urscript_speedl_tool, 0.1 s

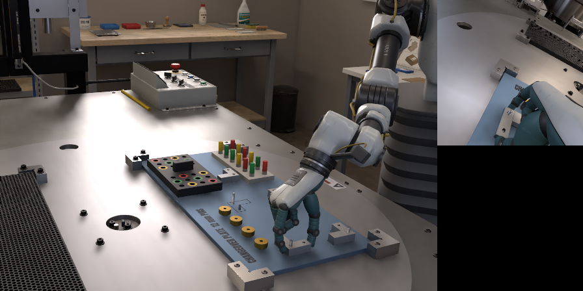R 163 506 906, 9 98 -19, -91 0 -43, 29, tips 16 16 124, 15 75 126, 6 45 62, -10 43 56, -22 42 51. Base. Camera 533, 1 33 94, 100 -4 0

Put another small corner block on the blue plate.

speedl(in_tool([0.000, 0.000, 0.000, 0.00, 0.00, 0.00]), a=5)
rq_move(181)
set_thumb([0.000, -0.061, 0.000])
set_index([0.000, 0.060, 0.000])
set_middle([0.000, 0.000, 0.000])
set_ring([0.000, 0.000, 0.000])
set_little([0.000, 0.000, 0.000])
set_base([0.000, 0.000, 0.00])
